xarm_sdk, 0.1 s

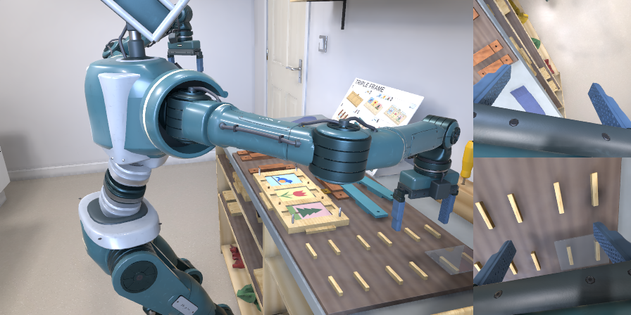R 465 -505 82, 0 0 -100, 94 -34 0, 110. L 302 331 326, 0 -1 -100, -47 88 -1, 110. Base. Camera -243 -872 515, 49 79 -36, 84 -54 -2
right.set_servo_cartesian([464.9, -504.6, 82.4, -179.7, -0.2, 70.1])
right.set_gripper_position(850)
left.set_servo_cartesian([301.6, 330.6, 325.8, -179.5, -0.5, -151.8])
left.set_gripper_position(850)
base.move(0.0, 0.0, 0.0)

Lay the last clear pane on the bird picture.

right.set_servo_cartesian([474.9, -555.7, 82.4, -180.0, 0.0, 70.2])
left.set_servo_cartesian([301.6, 330.8, 325.7, -179.5, -0.5, -151.8])
base.move(-0.1, 0.2, 0.0)
